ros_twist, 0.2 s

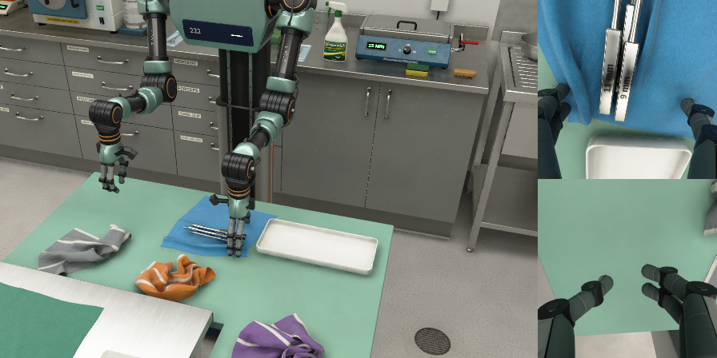R 496 -188 933, 1 0 -100, 100 0 1, 31, tips 0 -24 145, 12 24 147, -12 24 146. L 529 220 869, -5 0 -100, -99 -10 5, 124, tips 0 70 146, 12 -71 146, -12 -72 145. Base. Camera 1707 677 1884, -80 -26 -55, -31 95 1

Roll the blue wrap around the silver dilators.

right_twist: {linear: {x: 0.000, y: 0.000, z: 0.000}, angular: {x: 0.00, y: 0.00, z: 0.00}}
right_gripper: {position: 0.032}
right_thumb: {thumb_x: 0.000, thumb_y: 0.000, thumb_z: 0.000}
right_index: {index_x: 0.000, index_y: 0.000, index_z: 0.000}
right_middle: {middle_x: 0.000, middle_y: 0.000, middle_z: 0.000}
left_twist: {linear: {x: 0.012, y: -0.001, z: -0.007}, angular: {x: 0.00, y: 0.00, z: 0.00}}
left_gripper: {position: 0.119}
left_thumb: {thumb_x: 0.000, thumb_y: 0.000, thumb_z: 0.000}
left_index: {index_x: 0.000, index_y: 0.012, index_z: 0.000}
left_middle: {middle_x: 0.000, middle_y: 0.000, middle_z: 0.000}
cmd_vel: {linear: {x: 0.000, y: 0.000}, angular: {z: 0.00}}
